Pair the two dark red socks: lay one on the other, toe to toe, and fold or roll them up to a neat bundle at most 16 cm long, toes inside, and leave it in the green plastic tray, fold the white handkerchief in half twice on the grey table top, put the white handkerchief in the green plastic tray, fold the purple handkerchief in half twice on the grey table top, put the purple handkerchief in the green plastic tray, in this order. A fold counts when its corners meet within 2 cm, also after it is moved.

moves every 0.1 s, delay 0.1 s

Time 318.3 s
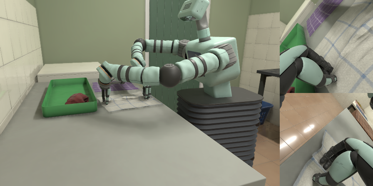C515 R509581521500600500535500406020t512512604i517547605m503542605e502515611 L457580501499600501536501407003t512474605i517459605m504458605e530536449

Ri500497500 Lt501491498i500504499m500502499
R500503501i500497501 Lt502484494i499509496m500505497
Lt502478492i498512494m500506496
Ri500496499
Rt500508500i500499500
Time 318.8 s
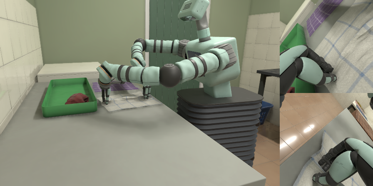C515 R509580521500600499535499406015t512512604i518542605m503537605e502515611 L457580501499600501536501407000t512473605i518461604m503460606e530536449

Rt501514498i499496498m500498499
Rt501520497i499493497m501496498 Li497511495
Rt502520496i499491496
R500501500t502515497i499493497 L501502499
R501496500i499493497m500497498 L501496499
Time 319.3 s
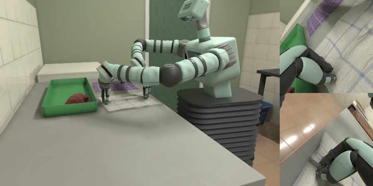C515 R509581521500600500535500406000t512524603i517537603m504535604e502515611 L457580501499600501536501407000t512472605i517461604m502460605e530536449

R501488500 L501489499e498491500
R504480498500500500500t502514496i501492496 L504480498
R508476496i501492496 L508475497499501500500
R509478495i500491496e501485495 L508477496
R507482496 L506482496
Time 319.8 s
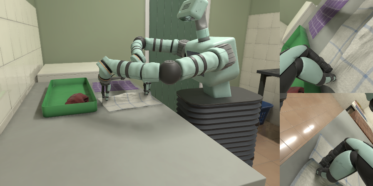C515 R510574520500600500535500406000t512525604i517537604m504536605e502510611 L458574500499600500535500406000t512472605i516461604m502460605e531531446

R504490498t502514496 L504490498
hold
hold
hold
L501499500
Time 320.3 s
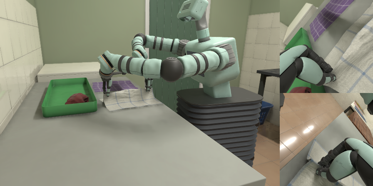C515 R512569519500600500535500406000t513525604i518536603m504537605e502506610 L460569499500600500535500406000t512472605i516461604m502460605e531529444

hold
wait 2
R505493498501501500500 L505493498
R510485494 L509485495
R515475489 L514474491500501500500
R519467486500501500500t502515496 L518466487
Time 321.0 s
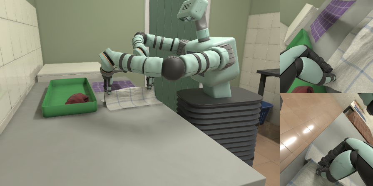C515 R514565517500600501534500406000t513525604i518536603m504537605e503503609 L462565497499600500535500406000t512472605i516461604m502460605e533527442

R523462483 L521461483500501500500
R524461480499501500500 L523460481500502500500
R522464476499501500500 L522464478
R519470474 L519469474
R517476474e509484473 L516476474
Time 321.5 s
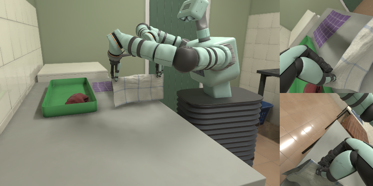C515 R526546505500600500532500405000t513525604i518536604m504537605e507490599 L473546487499600500533500406000t512472605i516461604m502460605e541518432

R514484479e507490477 L513483479
R504500501498500499500e499502501 L504499501
R493515525e491514525 L494514524
R488522537498501499500e489519535 L488522536
R488522537497500499500e493518536 L487521537
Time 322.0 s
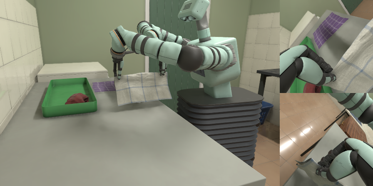C515 R528545505501600499532498405000t513525604i518536604m504537605e508487596 L475545486499600500533500405000t512472605i516461604m502460605e544516429

R490522535497500499500e494521536 L490522535e481511520
R491522534497500499500 L491521534
R491522534497500499500 L490520534
R490523535496500499500 L489523535
R489522535495500498500 L488523535
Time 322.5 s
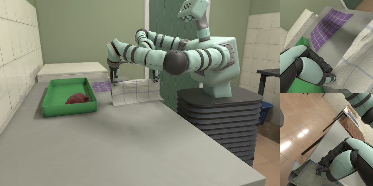C515 R522558523503600492532491406000t513525604i518536604m504537605e506498617 L469558506500600500532500405000t512472605i516461604m502460605e534522440

R490522535495500498500 L489522535
R490522534496500498500 L490521534
R490521534496500499500e514524533 L490520534
R491520532496500499500e516521531 L490518532
R491517530496500498500e517521528 L490516531
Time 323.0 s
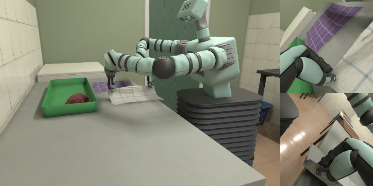C515 R515571542506598482532481407000t513525604i518536604m504537605e511513639 L462571525500600500532500405000t512472605i516461604m502460605e525529456

R492514528496500498500e517518525 L491514529
R492513527496500499500 L493513526
R493510522497500499500 L494509522
R496506516498500499500 L495505516
R498503508 L498502508
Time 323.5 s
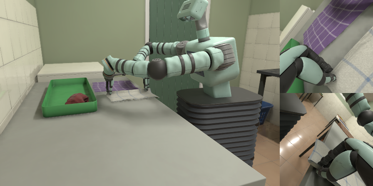C515 R510579557509596475531473409000t513525604i518536604m504537605e521522653 L457578540500600500532500405000t512472605i516461604m502460605e521533472

hold
hold
R502498499500500500500
hold
Ri498492496 Lt503480493
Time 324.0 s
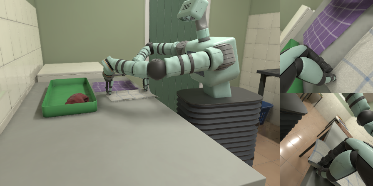C515 R510579558509596474531472409000t513525604i518536604m504537605e522523654 L456579541499600500533500405000t512472605i516461604m502460605e521534475

Rt501511497i499498499m499501499 Lt502485495i500505498m501501498
Rt501503499i500510501m499510500 Lt501496498i501493501m500491500
Rt500498500i500516502m499517500 Lt501504499i501485501m500484501
Rt500496501i500517501 Lt501506499i501483501m501486500
Rm500510501
Li500494500m501497500
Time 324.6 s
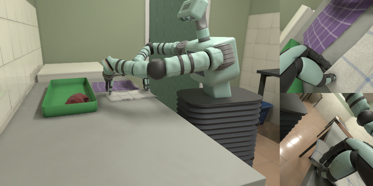C515 R510579558509596474531472409013t513525604i518551605m503551605e522523654 L456579541499600500533500405012t513474604i517450606m503447606e521534475

hold
R501497499t500499500i500501500m500502500 L502497500t500503500i500498499m500498500
R501491499504502502500t500495500i500505500m500505500 L501491500500498500500t500505501i500495500m500496500
R501482498508505503500 L501482499500496500500m500496500
R501472496512508503500 L503471498500492500500i500497500e499481493
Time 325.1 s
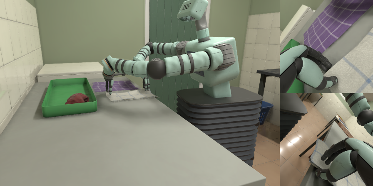C515 R510578558508597476530475408023t512522605i518557605m503557605e522521654 L456578541499600500534500406024t513479604i518442605m504442605e520533474

R500466495515512503500t500499500i500501500 L505465497501489500500t500502500i500498500m500498500e500476489
R495470493512518503500t500494500i500505500m500506500 L509471494501486500500t500507500i500493500m500493500e503480482
R489480490508524501500t500489500i500511500m500511500 L513480490501484501500t500512500i500488500m500488500
R484488488503529500500t500486500i500514500m500514500 L517488487501482501500t500514500i500487500m500487500
R481492487500532500500 L520492485502480501500
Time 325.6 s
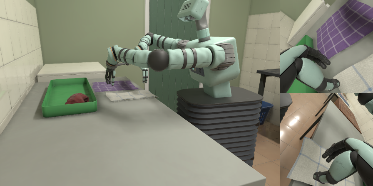C515 R507564556500600496503496400039t512514605i518565605m503565606e520504649 L459564539499600500554501416041t513487605i518433606m504433606e522522465

R481494486499532500500 L522494485502480501500
R481495486499532501500 L522495485502480501500
R480497486496532503500 L523496484504480504500m500499500
R480499486491530506500 L523499484506481509500
R482502488485523513500 L522503485510484516500
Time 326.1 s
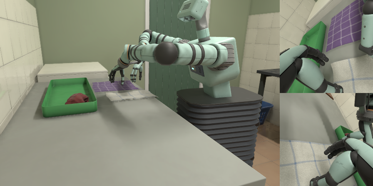C515 R495562548496600495446494416059t512504605i518575605m503575606e516500642 L470561531493600504581508442060t513497605i518425606m503425605e528514450

R485506490481517519500 L522507487513487522500
R488509491479512522500 L521508488513489526500
R489510492479510523500 L519508489512491527500
R490509493481509521500e499556497 L516508490510492526500
R492508494485507519500e501548494 L514508492508493522500
